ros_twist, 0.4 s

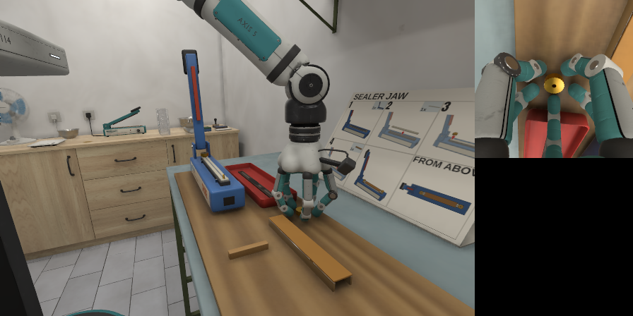R 707 -207 29, 0 0 -100, -79 62 0, 40, tips 0 -28 147, 26 -9 146, 16 22 146, -16 23 146, -26 -9 146. Camera 473 -615 266, 22 94 -25, 97 -24 -4

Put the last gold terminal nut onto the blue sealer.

twist: {linear: {x: -0.001, y: -0.002, z: -0.001}, angular: {x: 0.00, y: 0.00, z: 0.00}}
gripper: {position: 0.033}
thumb: {thumb_x: 0.000, thumb_y: 0.013, thumb_z: 0.000}
index: {index_x: -0.013, index_y: 0.005, index_z: 0.000}
middle: {middle_x: -0.005, middle_y: -0.010, middle_z: 0.000}
ring: {ring_x: 0.007, ring_y: -0.010, ring_z: 0.000}
little: {little_x: 0.012, little_y: 0.006, little_z: 0.000}
